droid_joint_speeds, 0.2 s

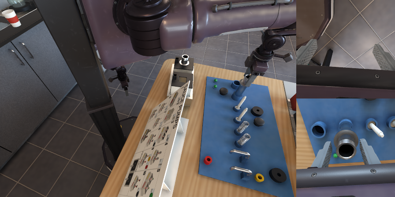R joints 97 24 -125 71 -62 16 -3, 576 -192 930, 0 0 -100, -61 -79 0, 54. L joints -38 4 16 68 -15 -31 -3, 60 330 544, 0 0 -100, 0 100 0, 110. Torso joints 810. Base. Camera -48 -532 1478, 20 59 -78, 93 -36 -3

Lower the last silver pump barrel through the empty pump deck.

[-0.05, -0.02, -0.01, -0.05, 0.03, -0.01, -0.02, 0.51, 0.00, 0.00, 0.00, 0.00, 0.00, 0.00, 0.00, 0.00, 0.000, 0.000, 0.000, 0.00]
